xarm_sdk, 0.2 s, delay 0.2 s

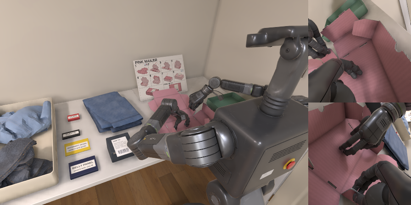R 531 -175 69, 28 -11 -96, 1 99 -11, 0, tips 14 39 125, 24 53 124, 7 52 125, -10 40 62, -21 39 56. L 453 -34 17, 0 1 -100, -17 99 1, 71, tips 14 -5 125, 25 -91 126, 7 -91 125, -10 -40 62, -21 -39 56. Base. Camera -253 503 791, 74 -36 -57, -41 -91 5
right.set_servo_cartesian([531.0, -175.5, 69.5, -173.7, 16.0, -179.0])
right.set_gripper_position(0)
right.move_thumb(14.0, 39.3, 124.5)
right.move_index(23.5, 52.5, 124.5)
right.move_middle(6.8, 51.8, 125.1)
right.move_ring(-9.7, 40.0, 62.2)
right.move_little(-20.9, 39.0, 55.6)
left.set_servo_cartesian([453.1, -34.1, 17.2, 179.6, 0.2, -170.3])
left.set_gripper_position(629)
left.move_thumb(14.5, -5.3, 125.4)
left.move_index(24.7, -91.3, 125.6)
left.move_middle(6.8, -91.4, 124.7)
left.move_ring(-9.6, -40.2, 62.1)
left.move_little(-20.7, -39.0, 56.1)
base.move(0.0, 0.0, 0.0)

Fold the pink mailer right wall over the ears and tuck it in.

right.set_servo_cartesian([503.9, -175.1, 60.9, -173.3, 21.7, -178.1])
right.move_thumb(17.5, 60.2, 116.5)
right.move_index(21.7, 45.5, 121.3)
right.move_middle(5.5, 42.0, 120.0)
right.move_ring(-9.6, 40.5, 58.0)
right.move_little(-20.7, 39.1, 53.2)
left.set_servo_cartesian([451.9, -28.5, 4.3, 178.0, 0.0, -170.0])
left.set_gripper_position(626)
left.move_thumb(15.1, -4.9, 125.3)
left.move_index(23.7, -91.8, 125.9)
left.move_middle(5.8, -90.9, 125.5)
left.move_ring(-9.6, -40.2, 59.1)
left.move_little(-20.5, -39.6, 53.4)
